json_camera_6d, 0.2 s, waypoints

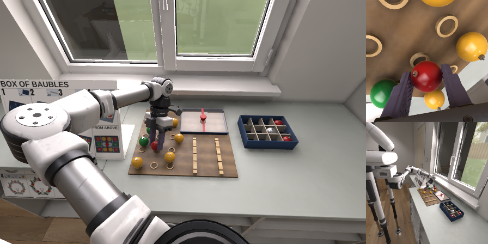R -106 89 638, -14 95 28, 72 29 -63, 39. Base. Head 16 45. Camera 559, 0 -71 -71
{"arm": {"position": [-0.106, 0.089, 0.638], "rotation": [0.681, -0.113, 0.723, 0.719, 0.286, -0.633], "gripper": 0.039}, "base": [0.000, 0.000, 0.000], "head": [0.279, 0.787]}

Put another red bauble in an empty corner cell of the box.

{"arm": {"position": [-0.106, 0.090, 0.627], "rotation": [0.691, -0.212, 0.691, 0.714, 0.349, -0.608], "gripper": 0.036}, "base": [0.000, 0.000, 0.000], "head": [0.279, 0.787]}
